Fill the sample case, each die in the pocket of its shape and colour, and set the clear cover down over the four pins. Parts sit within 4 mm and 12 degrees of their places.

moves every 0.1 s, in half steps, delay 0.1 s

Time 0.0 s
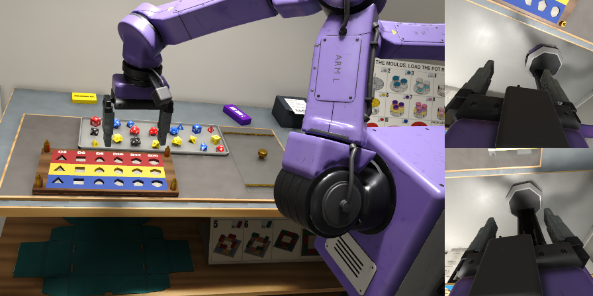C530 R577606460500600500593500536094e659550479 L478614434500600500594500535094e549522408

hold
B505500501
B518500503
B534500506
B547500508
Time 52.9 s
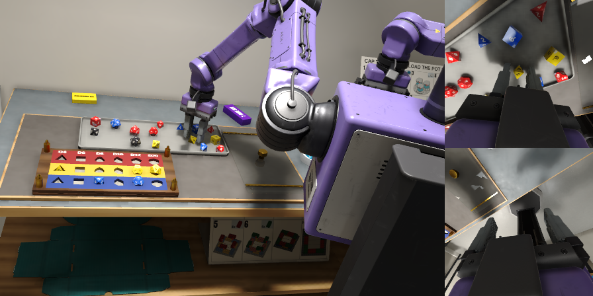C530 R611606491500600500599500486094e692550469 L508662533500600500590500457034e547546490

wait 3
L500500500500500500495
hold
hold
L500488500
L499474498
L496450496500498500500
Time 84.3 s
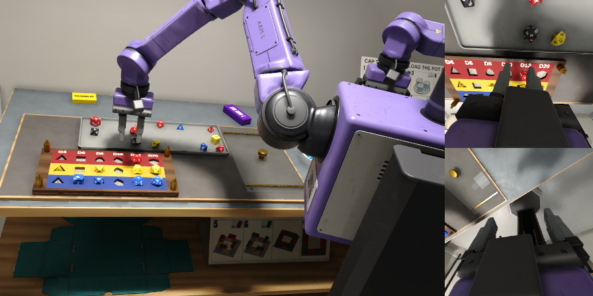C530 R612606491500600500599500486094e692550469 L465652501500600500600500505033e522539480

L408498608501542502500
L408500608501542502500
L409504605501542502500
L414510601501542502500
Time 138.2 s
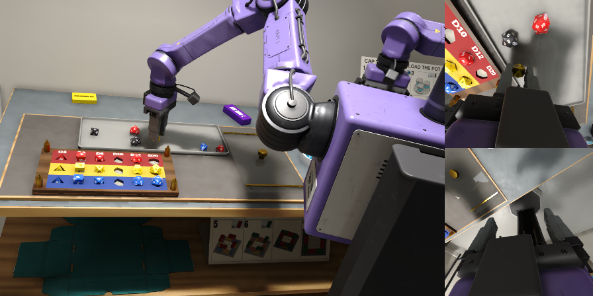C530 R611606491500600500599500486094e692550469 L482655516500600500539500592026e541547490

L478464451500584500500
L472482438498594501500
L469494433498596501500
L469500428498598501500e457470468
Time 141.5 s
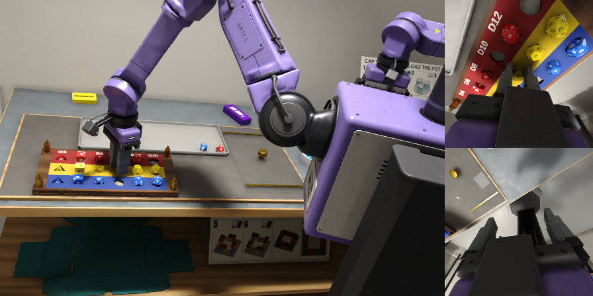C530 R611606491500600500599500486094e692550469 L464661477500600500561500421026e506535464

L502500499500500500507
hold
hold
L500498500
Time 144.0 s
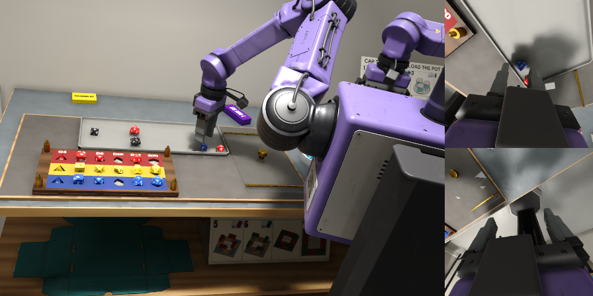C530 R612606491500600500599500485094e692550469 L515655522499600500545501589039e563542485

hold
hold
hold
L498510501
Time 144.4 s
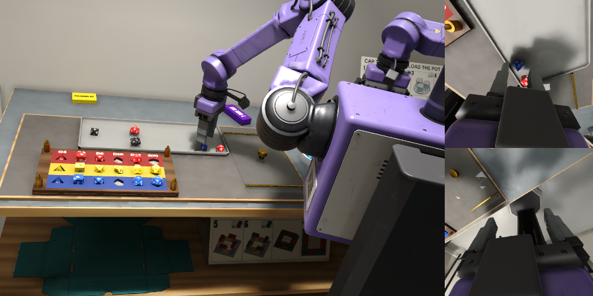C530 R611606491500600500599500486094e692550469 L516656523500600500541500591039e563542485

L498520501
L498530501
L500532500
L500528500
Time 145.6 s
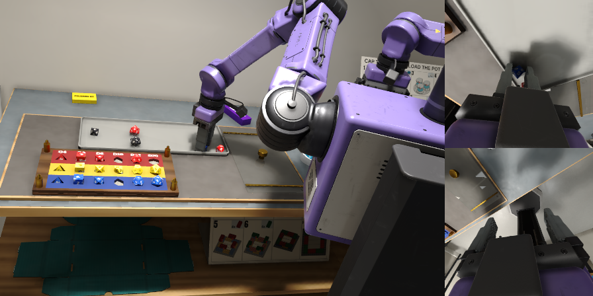C530 R611606491500600500599500485094e692550469 L516662523500600500541500591026e560546488

hold
L500500500500500500495
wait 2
L500488500
L500474500
L497450495500496500500
L491434487500490500500e516466470
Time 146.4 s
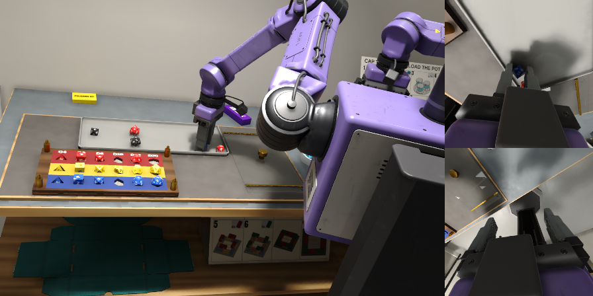C530 R611606491500600500599500486094e692550469 L515660523500600500541500591026e561545487

L476432469500478500500e509464469
L459444449499466498500e498468474
L440464427499456498500e482472482
L424482410499452498500e466478490
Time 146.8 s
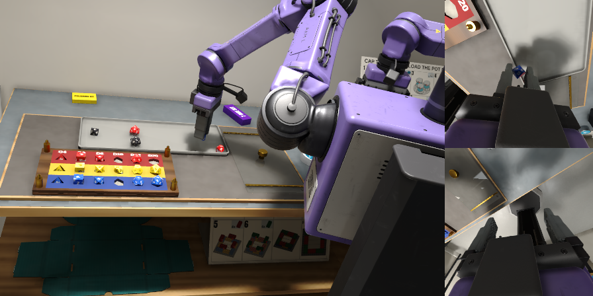C530 R612606491500600500599500486094e692550469 L512650518500600501530500595026e562539482

L416494401500450500500
L413500396498448501500
L415500395498448501500
L414500393498448501500e438492501
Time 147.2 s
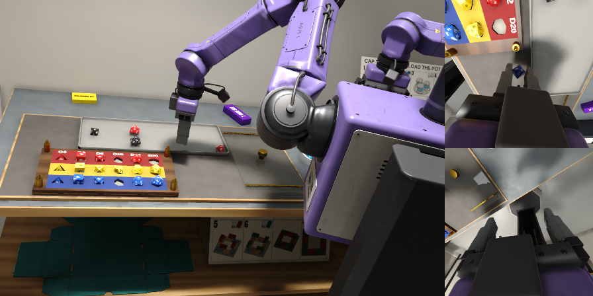C530 R611606491500600500599500486094e692550469 L498649503500600501503499600026e556536481

L414500393500450500500e434496501
L412502394500450500500
L412500394498450501500
L412500394498448501500
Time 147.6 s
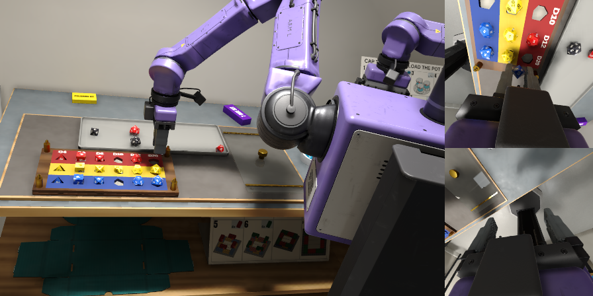C530 R611606491500600500599500486094e692550469 L485649486501600501475499597026e545535481

L416500397498448501500
L421504403499450503500
L434516421499456503500e428520500
L450528440499462503500
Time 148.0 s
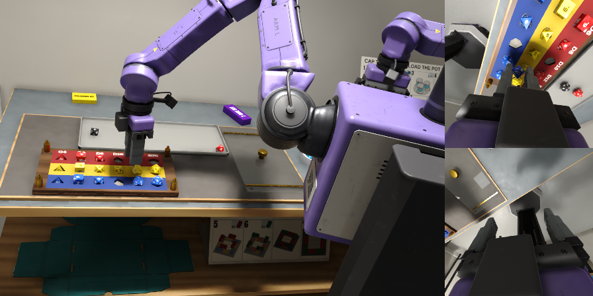C530 R611606491500600500599500486094e692550469 L471649470500600500449500586026e532535480

L469536464498474501500
L484536481
L495526494
hold
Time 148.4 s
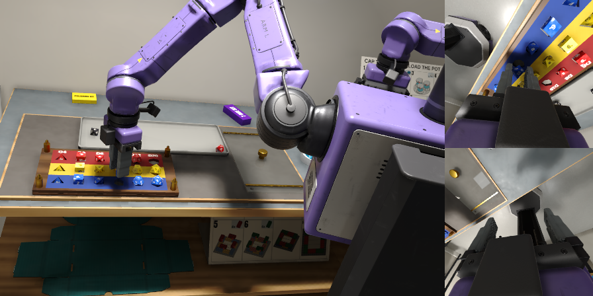C530 R611606491500600500599500485094e692550469 L466655464500600500438500578026e523539480

hold
hold
hold
L500510500
L500518500
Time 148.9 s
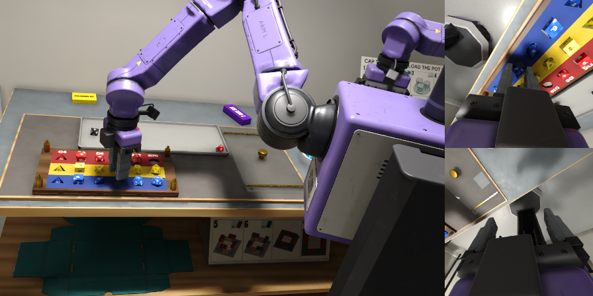C530 R611606491500600500599500485094e692550469 L466656464500600500437500578026e521540480

L500522500
L500520500
L500518500
L500516500
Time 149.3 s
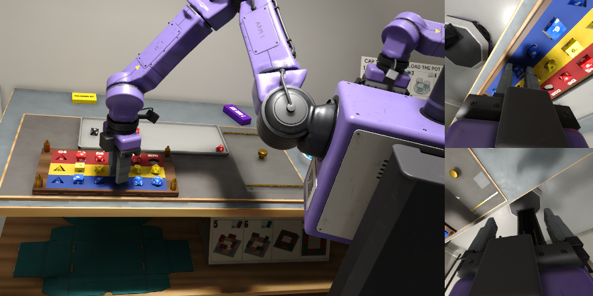C530 R611606491500600500599500486094e692550469 L466659464500600500437500578026e519541481

L500512500
L500510500
hold
hold
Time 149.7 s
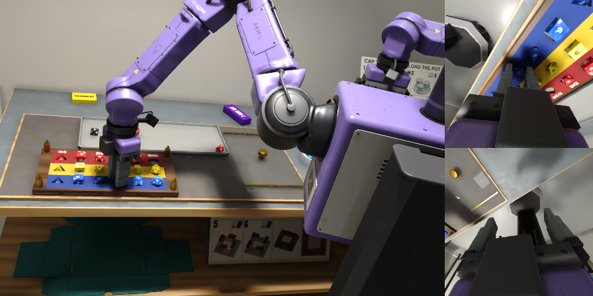C530 R611606491500600500599500486094e692550469 L466661464500600500437500578026e518542481

hold
L500500500502500499510
L500500500502500499507
hold
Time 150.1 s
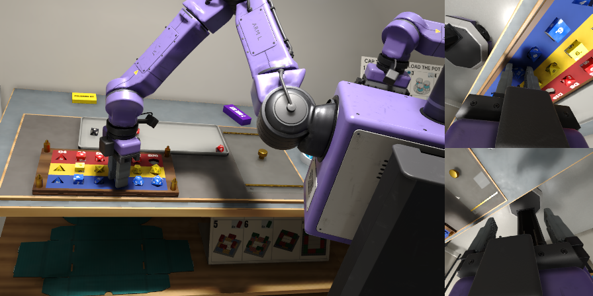C530 R611606491500600500599500485094e692550469 L466661464500600500437500578034e517542481

hold
L502498499
L502488499
L503474501
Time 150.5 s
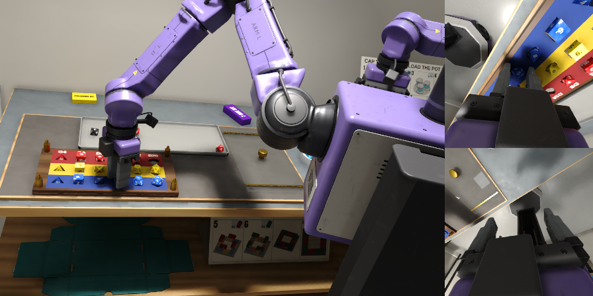C530 R611606491500600500599500485094e692550469 L466661464500600501437500578033e517542480

L505456506
L515444513e553478503
L532450529
L553466549500500500506
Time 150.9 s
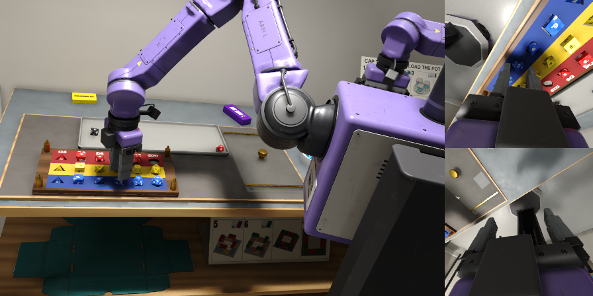C530 R611606491500600500599500486094e692550469 L467655465500600501437500578033e521539480

L572484569
L585494583500502500500
L593498588
L596498591e600500509
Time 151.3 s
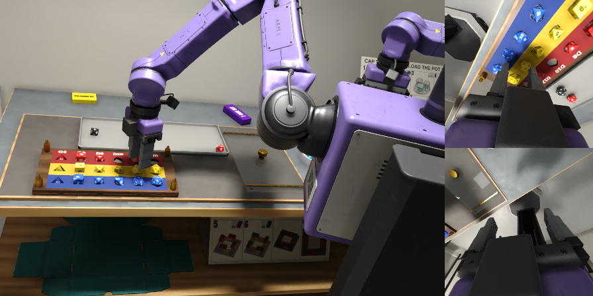C530 R611606491500600500599500485094e692550469 L478652476500600500438500578039e534536481

L597498593
L597500593
L597500593
L597500593
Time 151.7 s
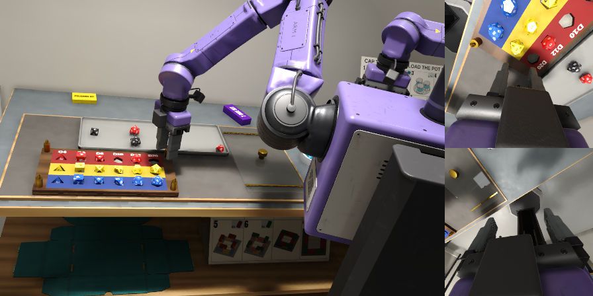C530 R611606491500600500599500485094e692550469 L493652491500600500438500579039e550536482

L599500592
L599500592500502500500e549496482
L600500594e525486479
L597500593e504482480
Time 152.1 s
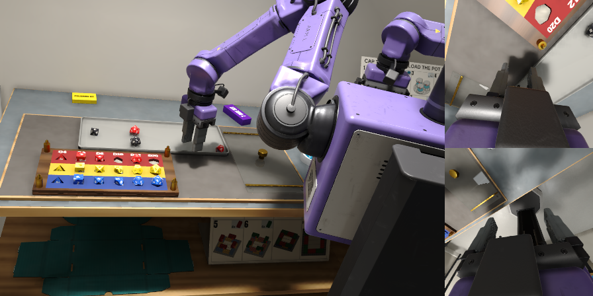C530 R611606491500600500599500486094e692550469 L509652505499600500438500579039e562537481

L592504591e502492490
L584512584e503502501
L569518567e498508510
L550524547
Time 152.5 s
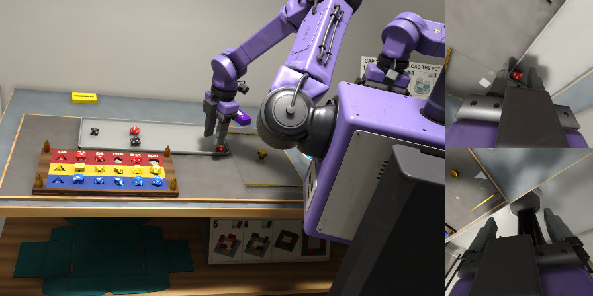C530 R611606491500600500599500486094e692550469 L523653519499600500439500579039e564536479

L528518526
L512512512
hold
hold
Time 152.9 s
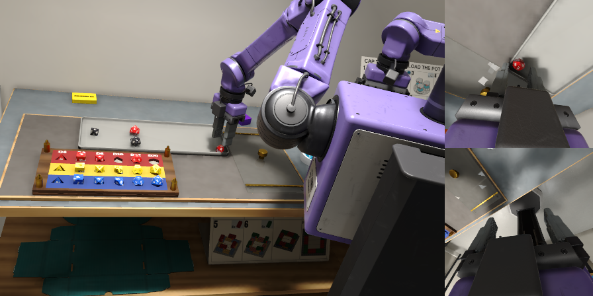C530 R611606491500600500599500486094e692550469 L528656524499600500439500579039e564538481

hold
L500510500
L500520500
L500530500
L497534499
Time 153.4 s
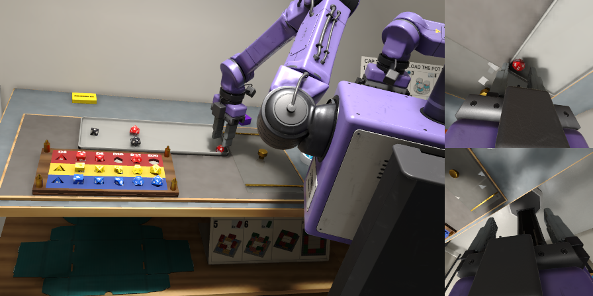C530 R612606491500600500599500486094e692550469 L528657524500600500439500579039e563538481

L499530498
L500522500
hold
L500506500
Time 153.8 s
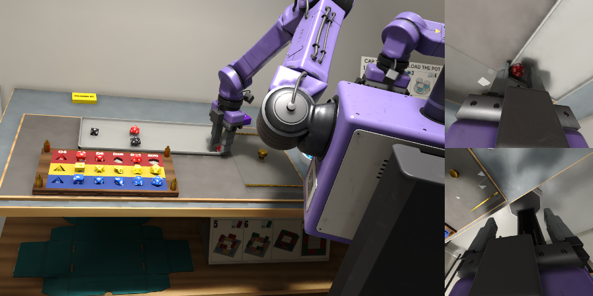C530 R611606491500600500599500486094e692550469 L528662524500600500439500579039e562541484

L500502500
L500500500500502500484
hold
hold
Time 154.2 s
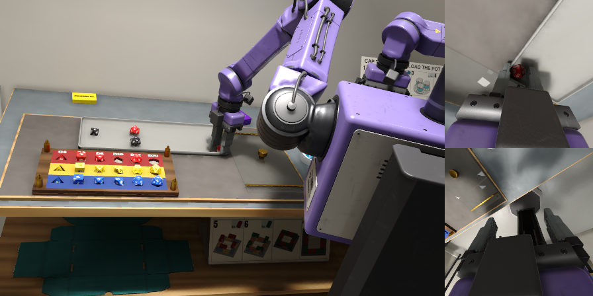C530 R611606491500600500599500485094e692550469 L528662524500600500439500579026e561541484

hold
L500500500500500500495
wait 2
L500488500
L500474500
L496450497500506500500
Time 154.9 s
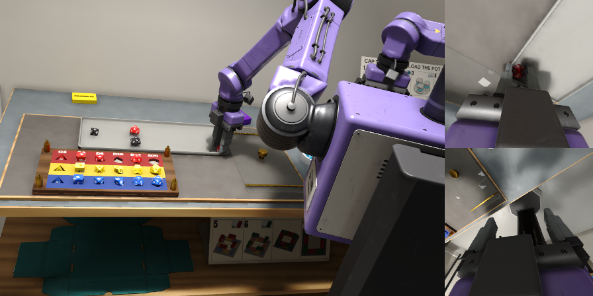C530 R611606491500600500599500486094e692550469 L528662524500600500439500580026e561541484

L490434494500518500500
L477432485500544500500
L460444477499570498500
L442466468499590498500
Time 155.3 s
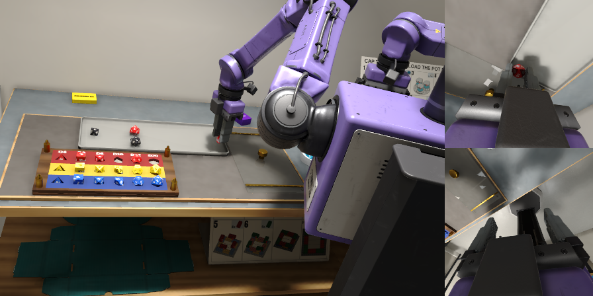C530 R612606491500600500599500486094e692550469 L526652523500600501450499587026e562536479

L428484462500600500500
L421496457500602500500e419476484
L418498456500604500500e415480482
L418500456498604501500e413484478
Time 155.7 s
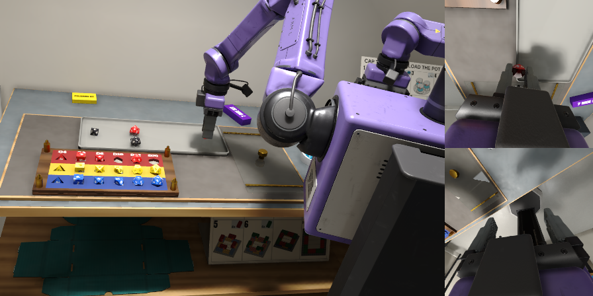C530 R611606491500600500599500486094e692550469 L515649517501600501501499600026e550530476

L418500456499606503500e409486474
L417500454501606502500e406488468
L417500454501606502500e408490463
L417500454500604500500
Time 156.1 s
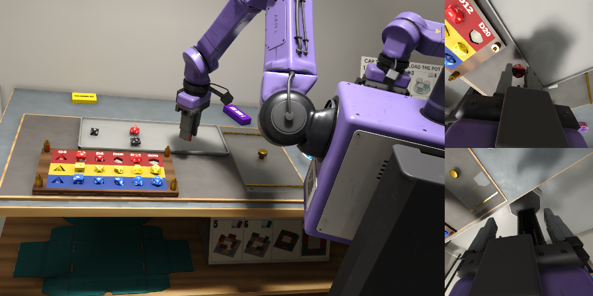C530 R611606491500600500599500486094e692550469 L502649510500600501556499583026e536527472

L418502456498604501500
L418502456501604502500
L418502456501604502500
L418500456501604502500
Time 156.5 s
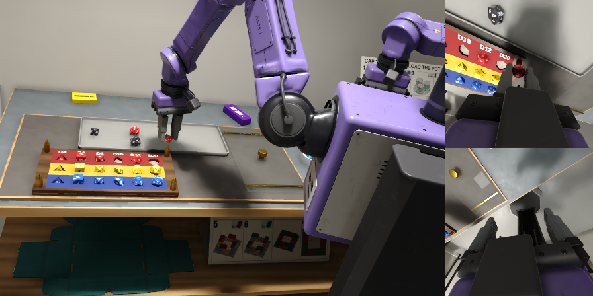C530 R611606491500600500599500486094e692550469 L489649503501600501592499540026e521527465

L418500456499606503500e440510460
L418500456499606503500e458510474
L418500456498606501500e471512487
L421500457500604500500e477512494
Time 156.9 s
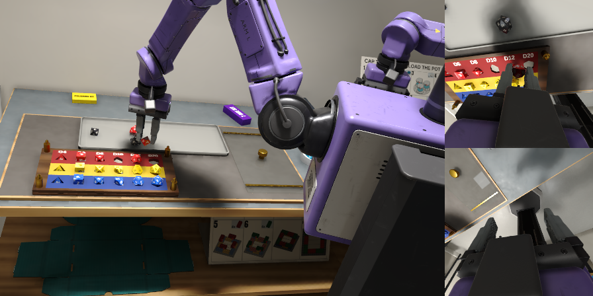C530 R611606491500600500599500486094e692550469 L475649496500600501599500484026e510528457

L426502458500602500500e479514497
L437514467501594502500e478518504
L454528474501580502500e477524512
L472536485501554502500e478524515
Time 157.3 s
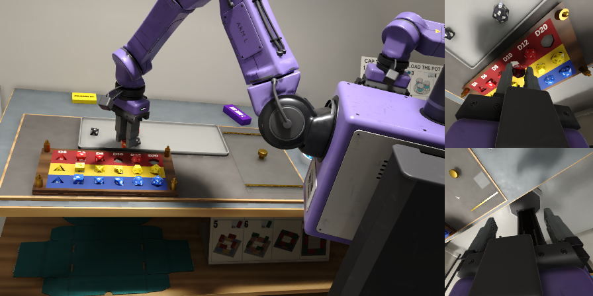C530 R611606491500600500599500486094e692550469 L464650490501600500576500435026e506530456

L487538491501530502500
L495526498
hold
L500504500
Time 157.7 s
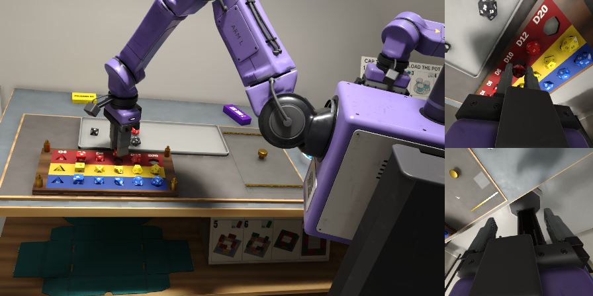C530 R611606491500600500599500485094e692550469 L461656489500600501563500422026e503534458

hold
hold
L502508499
L502516499499502498500
L502522499
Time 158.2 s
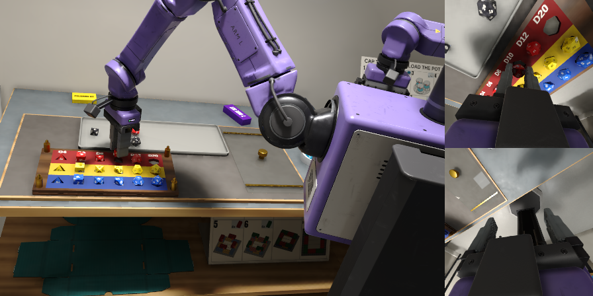C530 R611606491500600500599500486094e692550469 L462656488500600501563501422026e502534458

L500522500
L500518500
L500514500
L500512500
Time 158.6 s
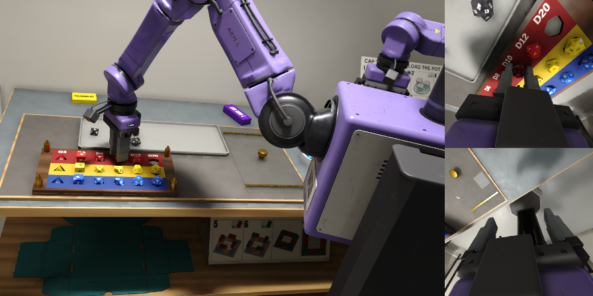C530 R611606491500600500599500486094e692550469 L462660488501600500562500422026e501536459

L500510500
hold
hold
hold
